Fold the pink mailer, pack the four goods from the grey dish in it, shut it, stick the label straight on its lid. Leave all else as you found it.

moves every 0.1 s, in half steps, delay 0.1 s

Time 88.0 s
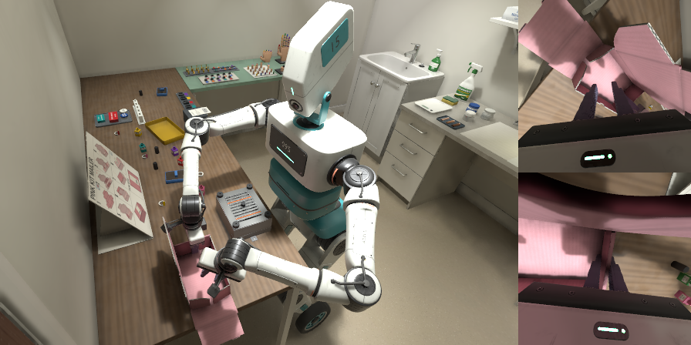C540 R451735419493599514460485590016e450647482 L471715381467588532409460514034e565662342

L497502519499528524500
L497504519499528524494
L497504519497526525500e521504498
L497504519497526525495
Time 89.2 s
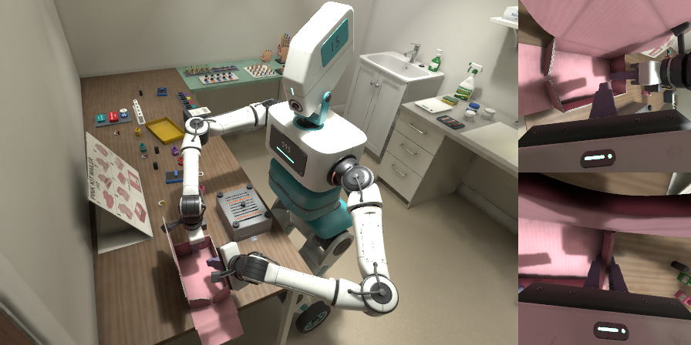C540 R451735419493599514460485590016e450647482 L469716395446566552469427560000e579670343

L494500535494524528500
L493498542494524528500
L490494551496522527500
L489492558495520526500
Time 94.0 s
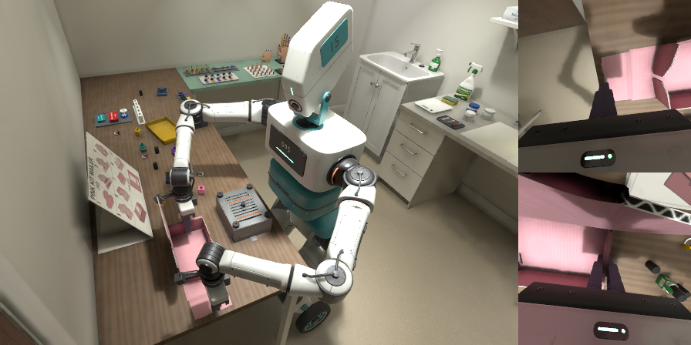C540 R440733442500600500459500591009e440646513 L477731362500600501459500591000e551661347

hold
L500500500
hold
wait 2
L498510501
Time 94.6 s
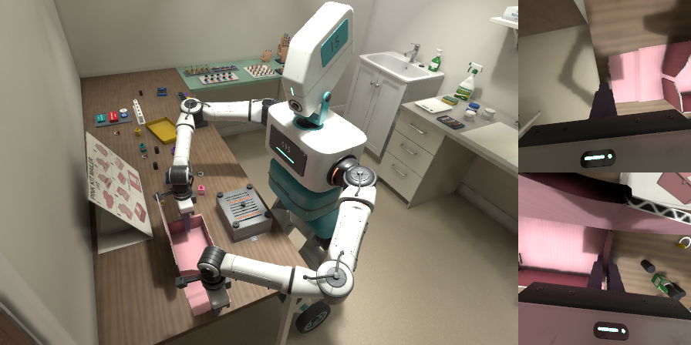C540 R440733443500600500459500591009e440646516 L478733361500600500458500591000e551662347

L498520501
L498524501
L497520503
L496512506
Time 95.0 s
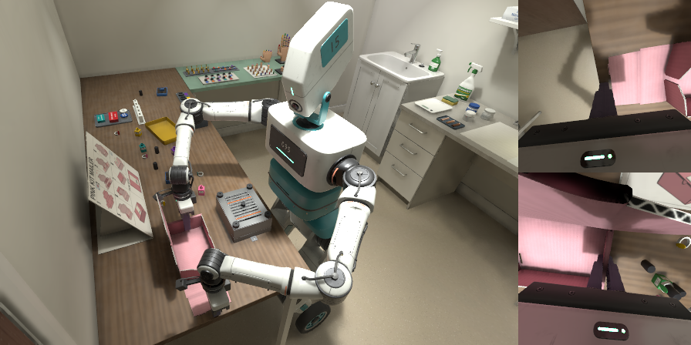C540 R440734443500600500459500591009e440646516 L477736361500600501458500591000e551664347

L495504509
L494504513
L493502516
R500500500 L495494515
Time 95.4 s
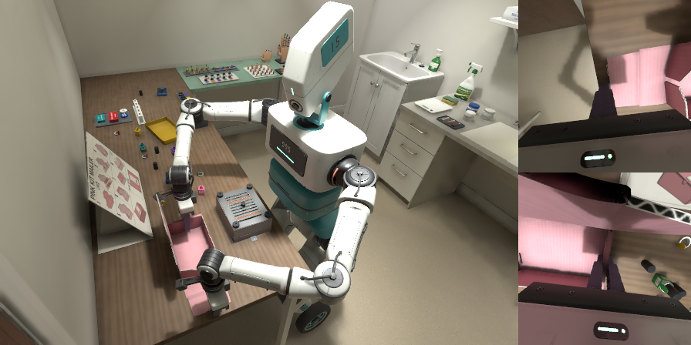C540 R440733443500600500459500591009e440646516 L477737362500600500458500591000e550664348

L496480510
L494464513
L490456519
L487454531
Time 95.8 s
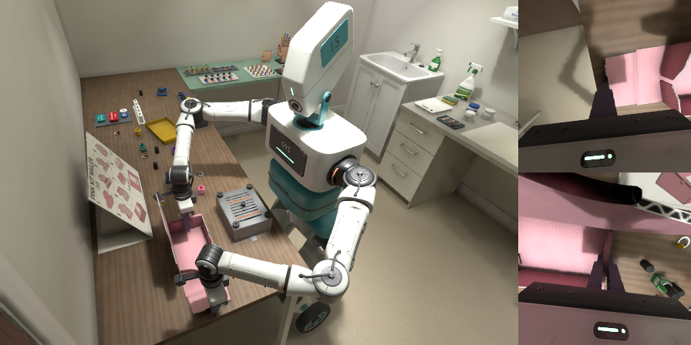C540 R440734444499600501459499591009e440646516 L476733364500600500458500591000e549663348

L480454542505502502500
L476476555516502507500
L475502557526500511500
L478520552534500515500
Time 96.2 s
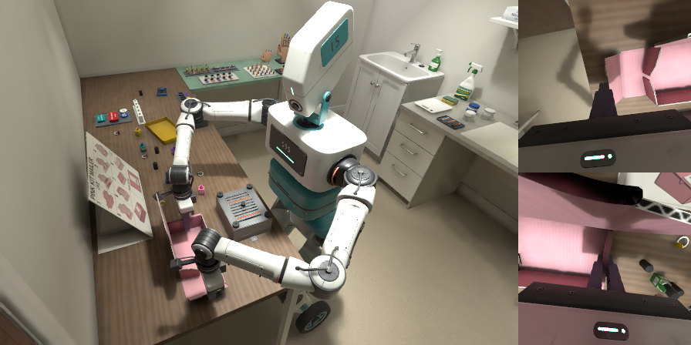C540 R439733444499600501459499591009e440646516 L473724370498600503459496591000e546660348

L484520536535500516500
L494524517529500514500
L499532503523500508500
L502530495512500504500
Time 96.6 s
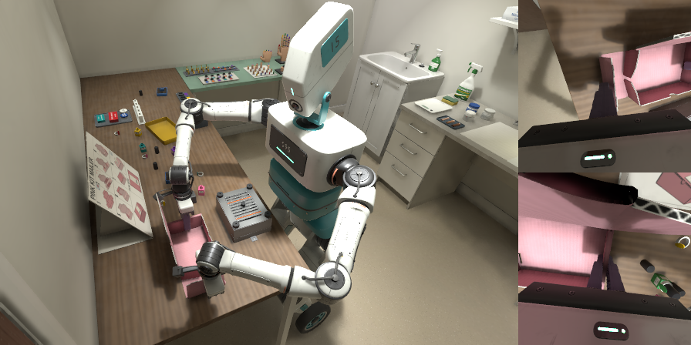C540 R440733444499600500459499591009e440646516 L469728378488596526460471587000e551666348

L503526497
L504524499
L503524501
L501524502
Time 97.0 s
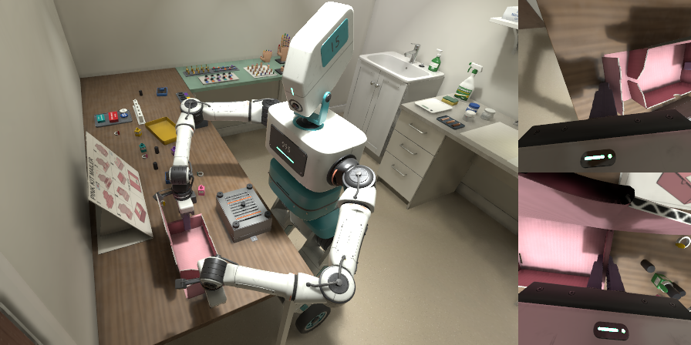C540 R440733443499600500459500591009e440646516 L470733377486594531461466585000e554669348

L500522504
L500514504
L500510504
hold
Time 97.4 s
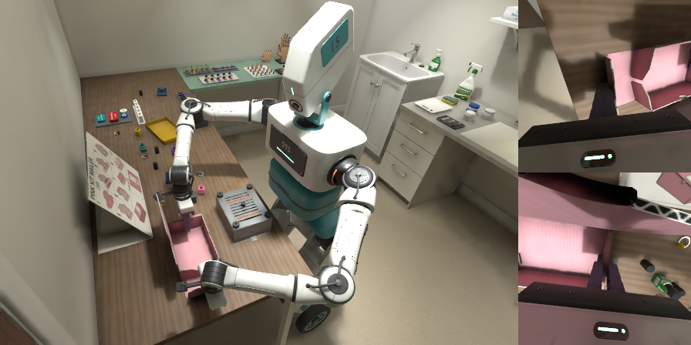C540 R440733443499600500459499591009e440646515 L470736376486594531461466586000e554670348

hold
L499510503490500496500
L501510502478500489500
L500508500471500486500
L500508500471500486500
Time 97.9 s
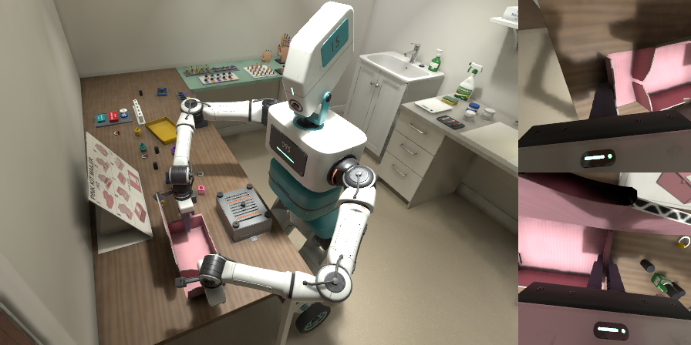C540 R440733443499600500459499591009e440646516 L470736376491597520459478589000e549668349

L500506500474500489500
L500504500479502491500
L498502505486502493500
L496498510494500496510
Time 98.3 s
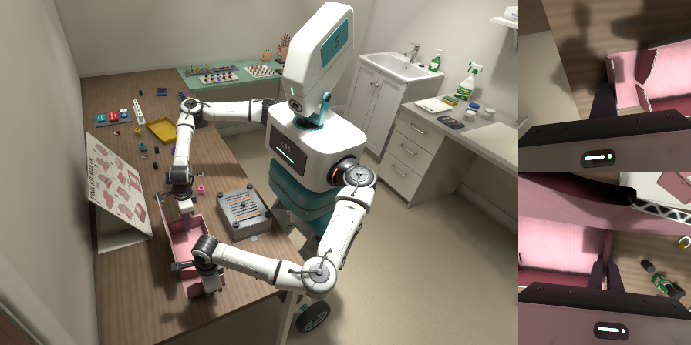C540 R440733443499600500459500591009e440646516 L470737376498600504459496591000e543666352

L496490510503500501508
L496480510510500504518
L496476510522500511500
L494476511532500515530
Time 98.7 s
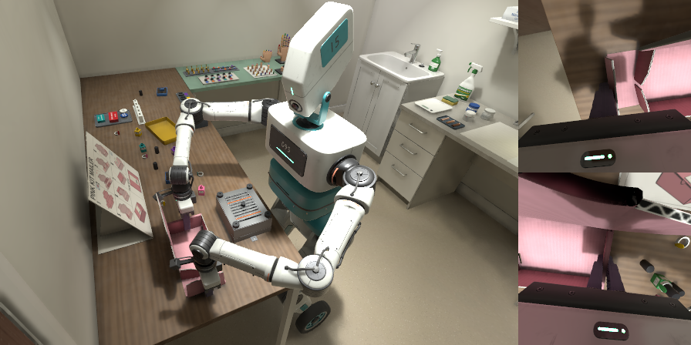C540 R440734444499600501459499591009e440646516 L470735377499600503458496591000e542665352

L494478513536500516500
L493480520537502518525
L489486526537502518500
L490496528539500517510
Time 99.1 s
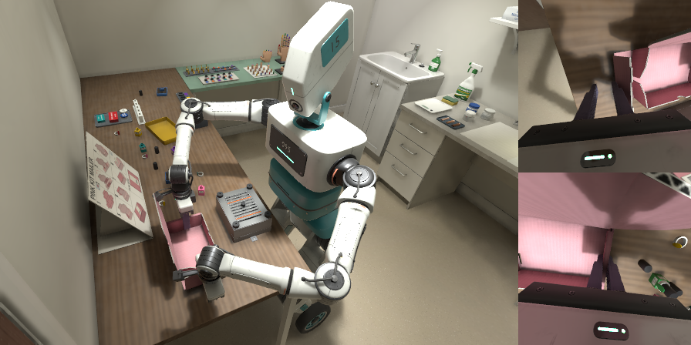C540 R439733445499600501459499591009e440646516 L470730377488596526460471587035e552666348

L491500521536500516500
L492496518535500516507
L491494521535500516500
L492492523536500514507
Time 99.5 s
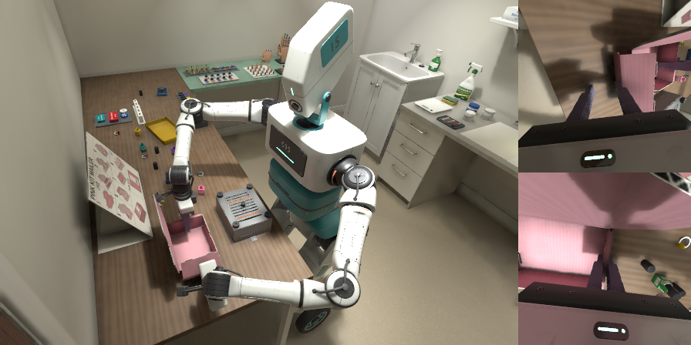C540 R440733443500600500459500591009e440646516 L467729382477583551466444575051e558672347

L488480529534500515500
L485466532531500513500
L483464539518500508500
L482470542501500502500
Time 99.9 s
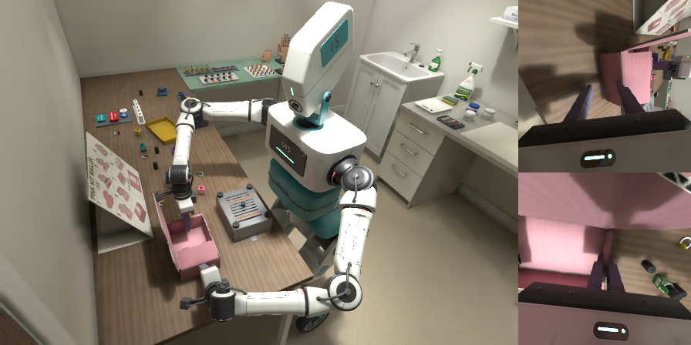C540 R440733443500600500459500591009e440646516 L464724388468563571474422557058e560678350

L484484536484500493500
L488496529471500488500
L491504521466500485500
L493508516464500484500
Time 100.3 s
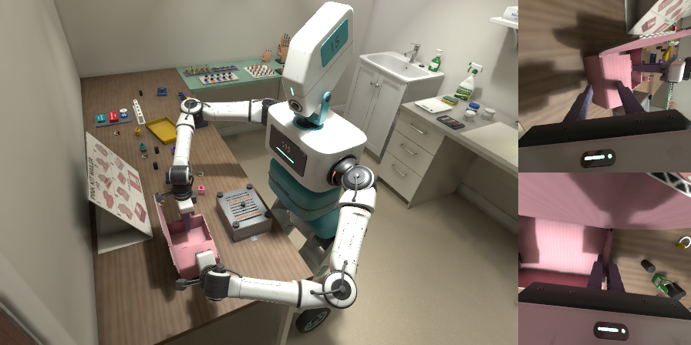C540 R440734443500600500459500591009e440646515 L461721395471571564471430565058e556675349

L496510510464500484500
L497512508465500484494
L498512505465500484500
L498514505465500484500
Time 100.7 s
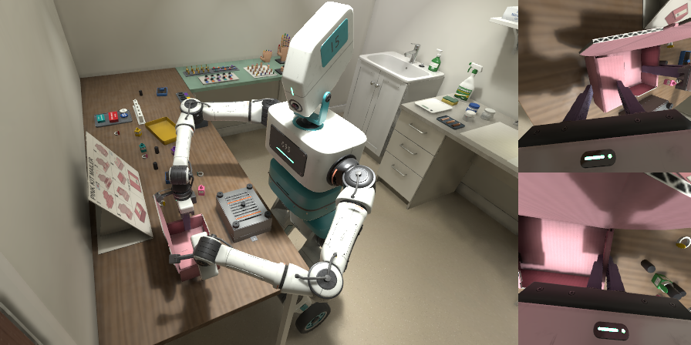C540 R440734443500600500459500591009e440646515 L460722398481589542463454581058e546668351

L497514503466500485500
L499514503464500486500
L499514503464500484500
L499516503465500484495
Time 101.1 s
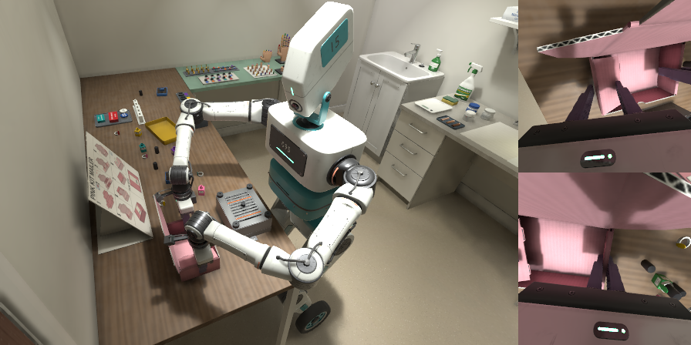C540 R440733443500600500459500591009e440646516 L460725399492598518459481589052e534662357

L501520497468500485500
L504522494469500487495
L504522490474500489500
L506520487479502491490
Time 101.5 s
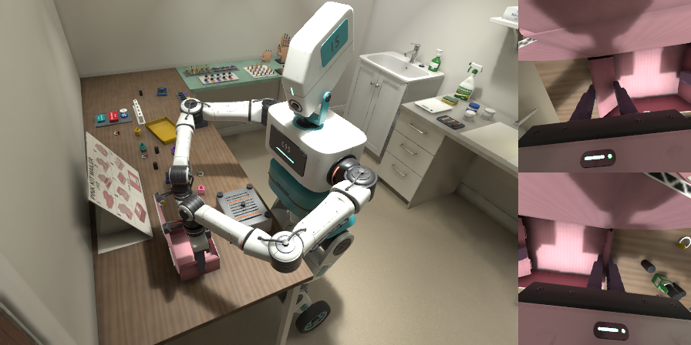C540 R440733443500600500459500591009e440646516 L460729399504600492458508591043e523659366

L507520486
L505518491497500499490
L506514487
L506510489
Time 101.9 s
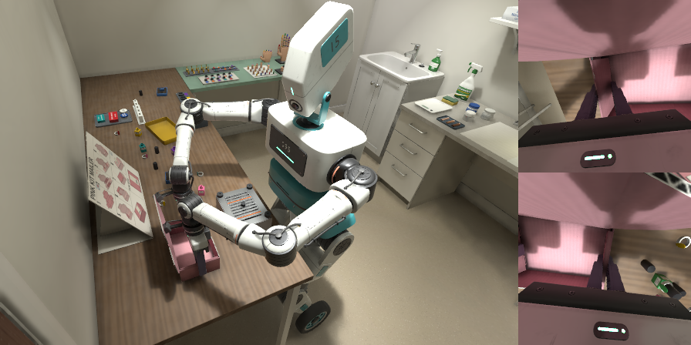C540 R440734443500600500459500591009e440646516 L461732396507598483459519589029e520659369

L505508491499500498490
L504506494499500498490
L503506497497500499490
L503504497497500499490
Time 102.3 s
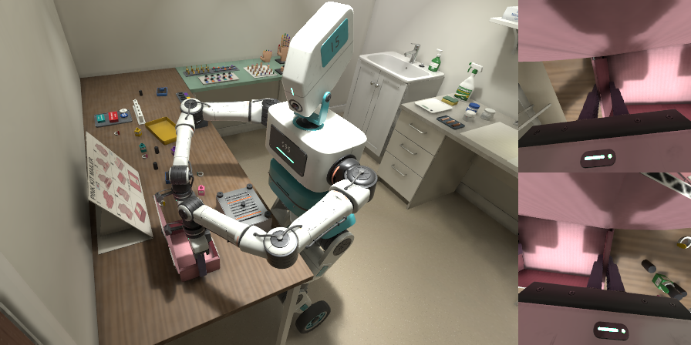C540 R440734443500600500459500591009e440646516 L461733395507598484459518590023e521660368

L503504497497500499490
L501504497497500499490
L502504499497500499490
hold
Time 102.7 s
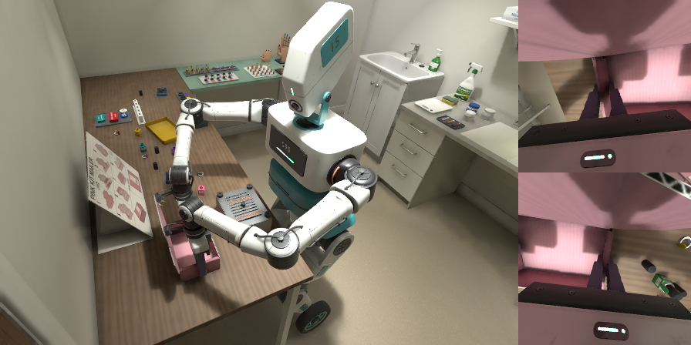C540 R440734443500600500459500591009e440646516 L462733395507598484459517590019e522660368

L501506497497500497500
hold
hold
L502504499
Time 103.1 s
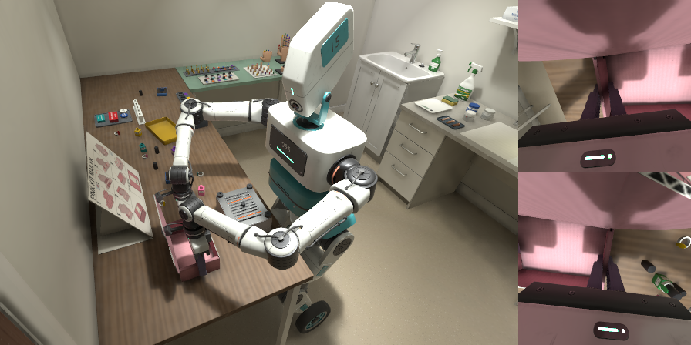C540 R440734443500600500459500591009e440646516 L461733395507598484459518590018e521660368

hold
L502504499
hold
hold
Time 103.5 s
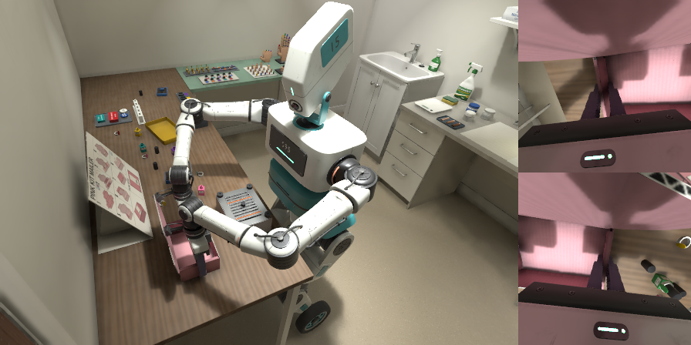C540 R440734443500600500459500591009e440646516 L462733394507598484459518590017e521660368

hold
hold
hold
hold
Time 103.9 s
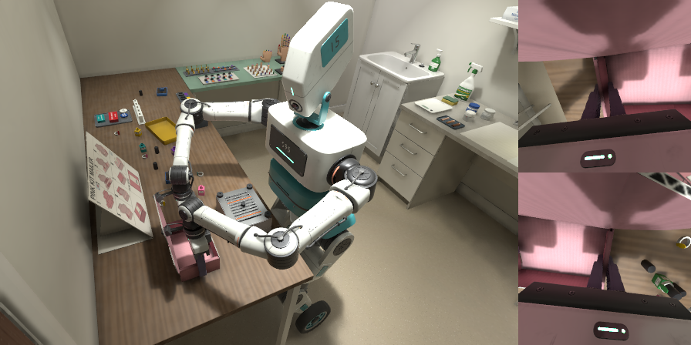C540 R440734443500600500459500591009e440646516 L462733394507598484459518590017e521660368

R500500500500500500510
R500500500500500500509
hold
hold
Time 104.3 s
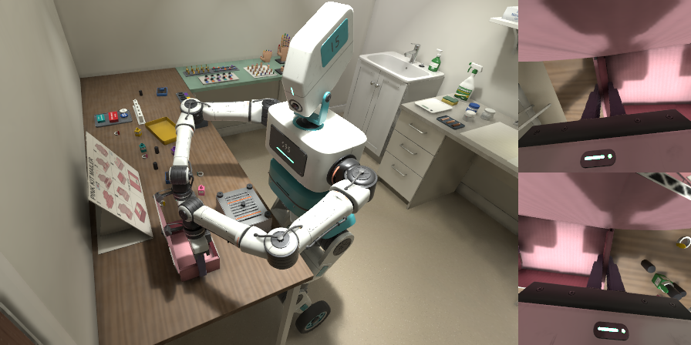C540 R440734443500600500459500591018e440646516 L462733394507598484459518590017e521660368

R500498500500500500510
R500494500
R500480500e499484503 L500504500
R503454501e500470506
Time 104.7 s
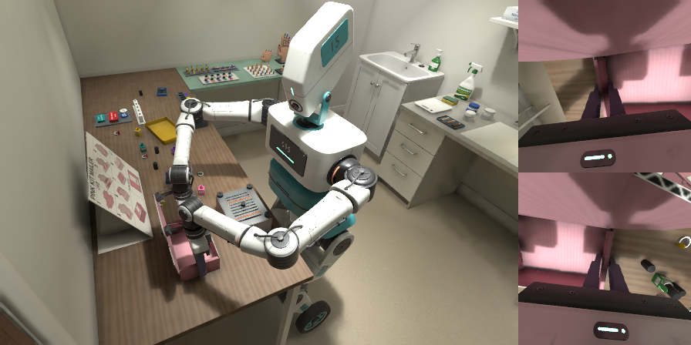C540 R440733443500600500459500591018e440645516 L462733394507598484459518590017e521660368

R504434500496500500496
R509430496489500500500
R512442493478502500486
R516460487470502501500
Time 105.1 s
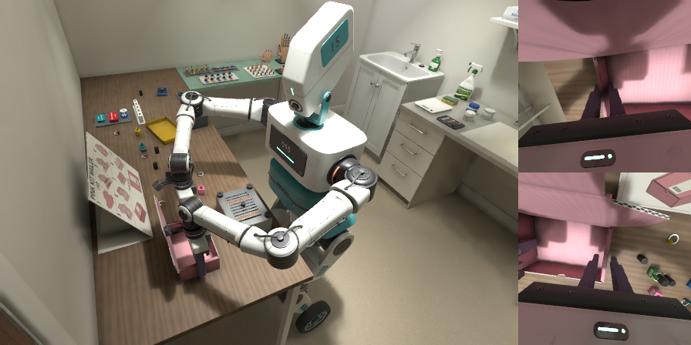C540 R441720443499600496459504591024e440639520 L461733394507598484459518590017e521660368

R517474484466502501493
R518482480463502500500
R522486479463500500495 L503506501
R523490476464498501500
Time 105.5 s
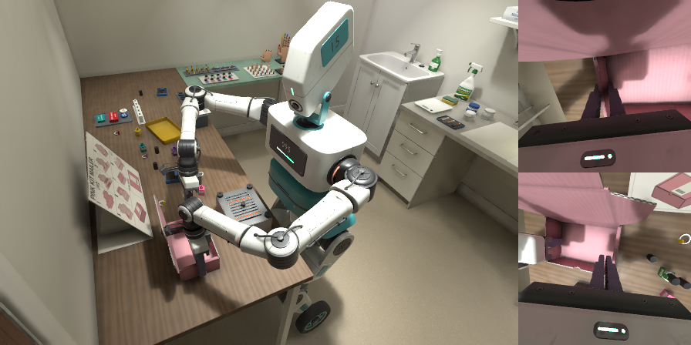C540 R445713440499596471460526588004e441640534 L461733394507598484459518590017e521660368

R523494471463498500500
R525500466463496500500
R526502462463494500500
R528504461463492500500
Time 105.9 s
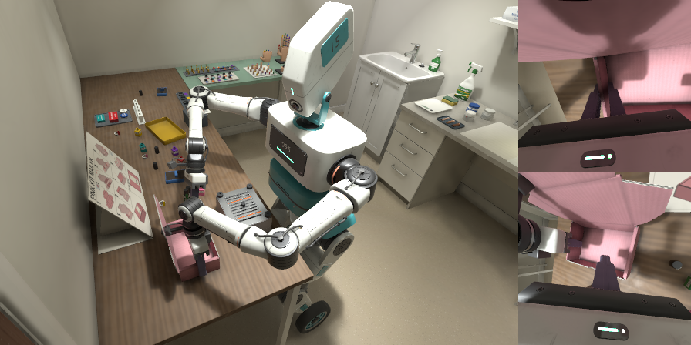C540 R450712433499584446459549577000e444646544 L462733394507598484459518590017e521660368

R528506461464492501500e509530518 L502508499
R529506460464492501500
R532506455465492499500
R533508448467494498500
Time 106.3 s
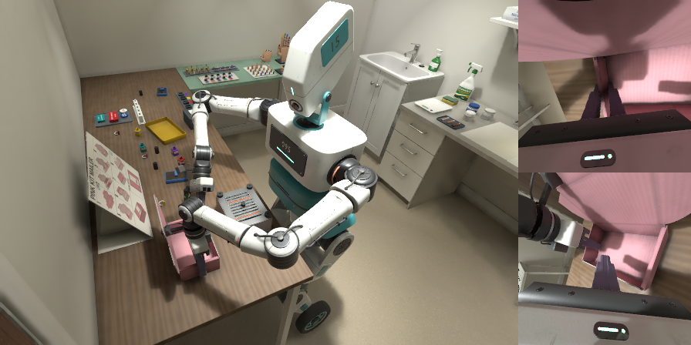C540 R457713425503566425454568558000e446653548 L462733394507598484459518590017e521660368

R535506441472496500500
R534506435483496500500
R530506430
R529506428498500501500
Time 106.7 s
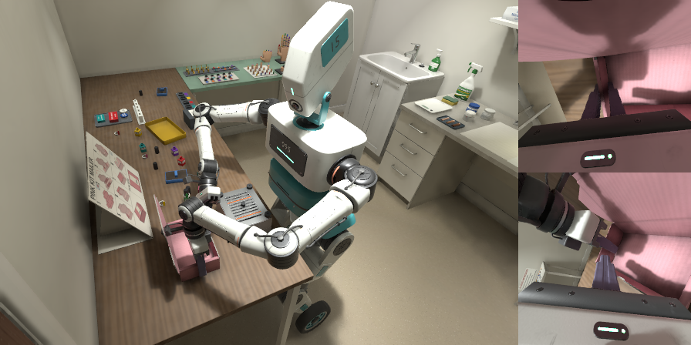C540 R465714412507550414453578541000e447666543 L462733394507598484459518590017e521660368

R525508438
R518510458 L502510499
R509516479 L502512499
R502522493 L502514499
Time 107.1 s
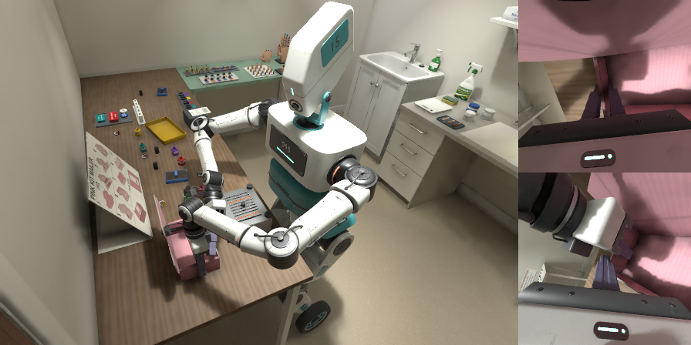C540 R471716399507549413452578541000e447674530 L462733394507598484459518590017e521660368

R498528501 L502516499
R496536506 L502518499
R495548509
R494558511 L500520500
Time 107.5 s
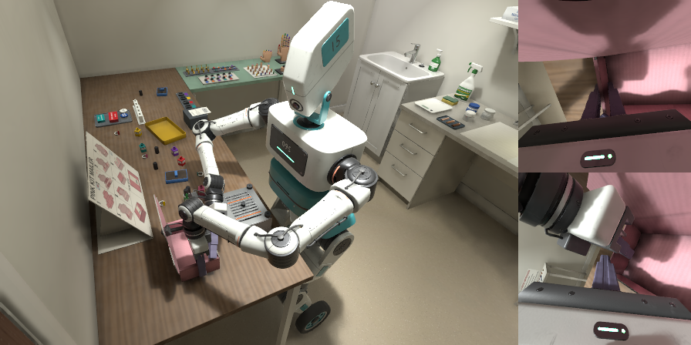C540 R471718398507547412452579538000e448677530 L462733394507598484459518590017e521660368

R494564511
R494562511
hold
hold
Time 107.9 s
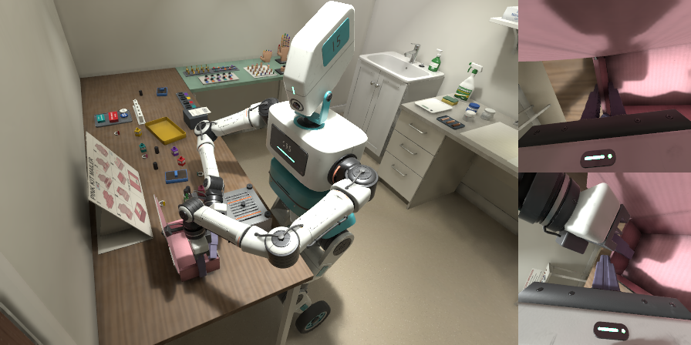C540 R471718398508543410452580534000e449679531 L462733394507598484459518590017e521660368

R494540511 L502510499
R493518514e487474494 L502504499499500498505
R488498529e483458511 L501502497
R478480547 L502498495497500497513
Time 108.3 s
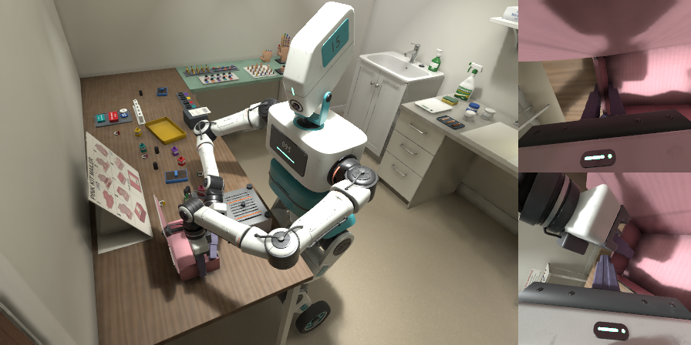C540 R471718399507545411452580537000e448678531 L461733395507599485459517590017e522660368

R463476570513502501500 L506494487
R460478578515502500512 L502488499499502498506
R460488572523506499500 L501476502503500501500
R463496558532508500520 L501460502508500503500
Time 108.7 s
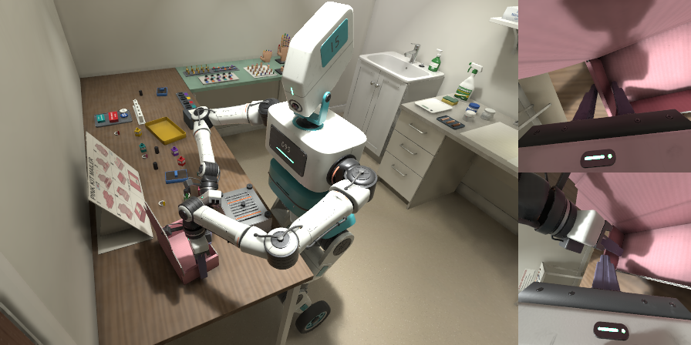C540 R464714412506553415453576544000e446665542 L462732394508598484459518590036e521659368

R465500546537506500500 L505436502513500506500
R468500543536506499509 L512418502518500508500
R469500540536506499500e489448483 L526416490518496512500
R470502538537506500500 L546426475514490514500
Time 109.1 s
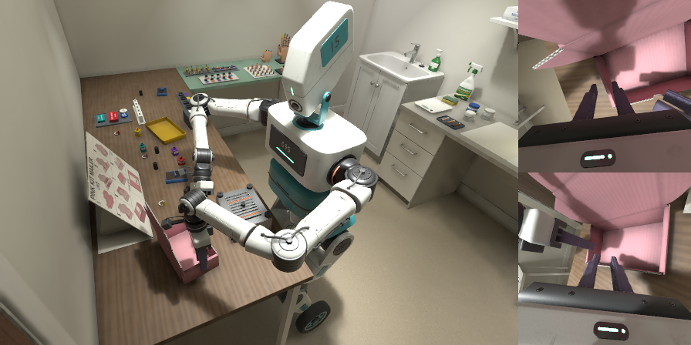C540 R456713423502572431456563564029e444652543 L463719395503600493459508591036e526654362

R471502535537504500500 L559434464512488515500
R473502534536502499505 L562438460511488513500
R475500534537502500500 L562440460510488513500
R474502532537502500500 L560444461510488513500
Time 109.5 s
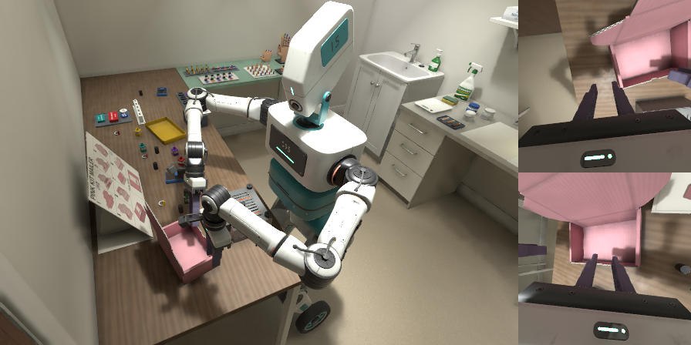C540 R449713431500588453459543580034e442643537 L475703388491600502451494587036e544650348

R475502529537500500500 L550456469509490512500
R475502529536500499500 L536470477507492506500
R475504529536500499500 L519486488
R475510529534500499500 L506496498502500499500
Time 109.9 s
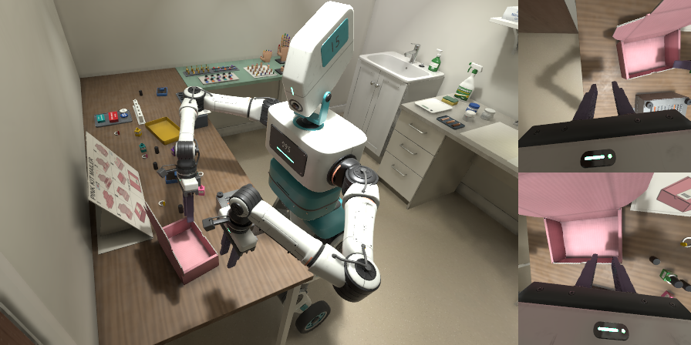C540 R444713438500598479459519589034e441638527 L486693381482598507446484583036e561647341

R481528523526500500500 L500500500500500500500
R489550515518500502500
R494562507509500501500
R498566501
